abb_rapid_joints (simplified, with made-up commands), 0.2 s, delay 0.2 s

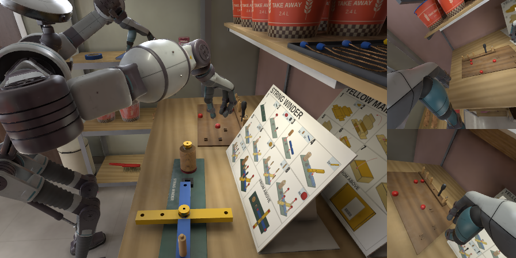R joints -20 99 57 116 78 -61 34, 673 -437 1049, -1 1 -100, 100 7 -1, 25, tips 21 35 153, 34 80 155, 9 81 155. L joints 148 38 -81 134 87 -97 96, 508 15 1203, 0 0 -100, -100 0 0, 119, tips 21 14 152, 30 -130 154, 6 -130 154. Torso joints 395. Camera 270 -1134 1406, 35 81 -47, 91 -41 -2
T_ROB_R: MoveAbsJ [-20.5,98.8,56.9,116.0,78.3,-60.9,34.1], v10, fine, tool0;
T_ROB_R: g_MoveTo 25.1;
T_ROB_R: Set_thumb [21.2,35.2,153.4];
T_ROB_R: Set_index [33.9,80.3,154.6];
T_ROB_R: Set_middle [9.2,81.1,155.0];
T_ROB_L: MoveAbsJ [148.0,37.6,-81.2,134.2,86.9,-97.4,95.8], v10, fine, tool0;
T_ROB_L: g_MoveTo 119.0;
T_ROB_L: Set_thumb [21.5,13.6,151.9];
T_ROB_L: Set_index [29.9,-129.6,153.6];
T_ROB_L: Set_middle [5.8,-130.1,154.5];
Set_torso [395.1];

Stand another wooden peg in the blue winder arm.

T_ROB_R: MoveAbsJ [-26.7,114.0,57.4,109.3,77.6,-54.0,42.2], v400, fine, tool0;
T_ROB_R: g_MoveTo 24.9;
T_ROB_R: Set_thumb [21.4,34.9,153.4];
T_ROB_R: Set_index [33.9,80.0,154.6];
T_ROB_R: Set_middle [9.2,81.3,155.0];
T_ROB_L: MoveAbsJ [147.9,37.7,-81.2,134.3,86.8,-97.3,95.8], v10, fine, tool0;
Set_torso [396.0];
